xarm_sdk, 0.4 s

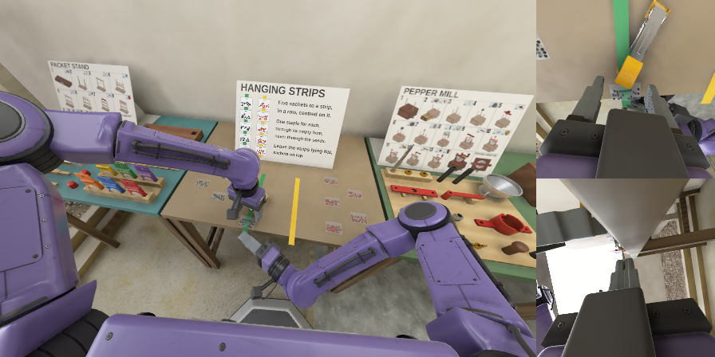R 340 95 763, 59 81 0, 0 0 -100, 2. L 409 87 798, -2 2 -100, -38 -92 -1, 62. Base. Camera 127 5 1306, 64 4 -76, 7 -100 0
right.set_servo_cartesian([339.8, 94.7, 762.6, -90.1, 0.1, -36.3])
right.set_gripper_position(14)
left.set_servo_cartesian([409.3, 86.6, 797.8, -179.7, 1.6, -22.5])
left.set_gripper_position(559)
base.move(0.0, 0.0, 0.0)

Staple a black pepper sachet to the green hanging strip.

right.set_servo_cartesian([340.1, 94.6, 762.5, -90.1, 0.1, -36.3])
right.set_gripper_position(0)
left.set_servo_cartesian([434.4, 81.5, 803.7, -180.0, 4.2, -40.7])
